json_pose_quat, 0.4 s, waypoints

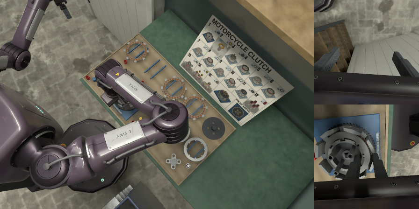R 349 -114 78, 0 0 -100, -98 18 0, 24. L 545 371 127, 0 1 -100, 50 87 0, 110. Base. Camera 221 -412 1056, 21 15 -97, 60 -80 1
{"right": {"position": [0.349, -0.114, 0.078], "rotation": [0.001, 0.641, -0.768, 0.000], "gripper": 0.024}, "left": {"position": [0.545, 0.371, 0.127], "rotation": [0.001, -0.259, -0.966, -0.002], "gripper": 0.110}, "base": [0.000, 0.000, 0.000]}

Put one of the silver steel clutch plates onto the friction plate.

{"right": {"gripper": 0.030}}
